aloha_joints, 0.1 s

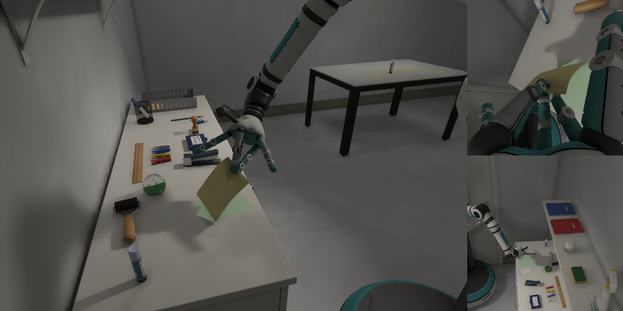R joints -6 57 88 64 58 42, 619 250 927, -9 76 -64, 7 -64 -77, 0, tips 0 -9 151, 110 -36 132, 6 6 151, -5 4 150, -108 -35 134. Torso joints 776. Camera 284 778 1309, 47 -74 -48, -85 -52 -3
[-0.099, 1.003, 1.532, 1.118, 1.020, 0.730, 0.00, 0.000, -0.009, 0.151, 0.110, -0.036, 0.132, 0.006, 0.006, 0.151, -0.005, 0.004, 0.150, -0.108, -0.035, 0.134, 0.776]

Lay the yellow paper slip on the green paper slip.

[-0.084, 1.113, 1.384, 1.039, 1.087, 0.736, 0.00, 0.000, 0.001, 0.146, 0.110, -0.036, 0.132, 0.001, 0.001, 0.148, -0.001, 0.002, 0.148, -0.107, -0.035, 0.133, 0.776]
